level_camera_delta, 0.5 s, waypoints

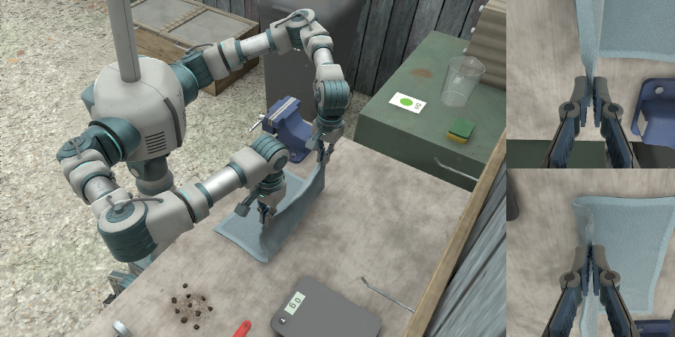R 33 849 657, 0 100 -1, -80 0 60, 2. L 197 853 873, 0 100 0, -80 0 60, 5. Base. Camera 1001, 0 72 70, 100 0 0

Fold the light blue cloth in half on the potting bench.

R487502511500500499498 L486501512500500500501 B500500500
